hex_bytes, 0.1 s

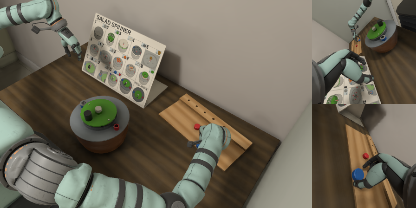R 204 847 578, 0 100 0, 6 0 100, 30, tips 12 10 104, 13 68 105, 5 36 62. L -314 652 854, 0 100 0, -88 0 48, 24, tips 13 -14 104, 13 -64 105, 6 -36 62. Base. Camera 878, 2 74 68, 100 -3 0

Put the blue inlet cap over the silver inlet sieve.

7F980680D800800800A0F800800800800800800800800800800800800800800800B33800800800800800800800800800800800800
